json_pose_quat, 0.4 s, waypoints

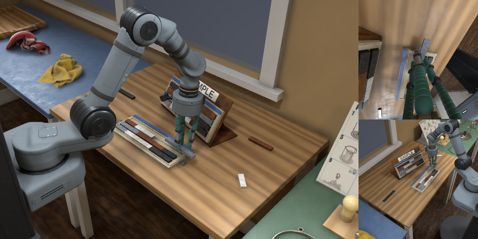R 493 -147 60, -11 -1 -99, -52 -85 7, 29. Base. Camera -255 -853 875, 59 57 -57, 70 -71 1
{"arm": {"position": [0.493, -0.147, 0.060], "rotation": [0.022, 0.960, -0.274, -0.053], "gripper": 0.029}, "base": [0.000, 0.000, 0.000]}

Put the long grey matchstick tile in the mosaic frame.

{"arm": {"position": [0.490, -0.089, 0.048], "rotation": [0.027, 0.964, -0.256, -0.072], "gripper": 0.019}}
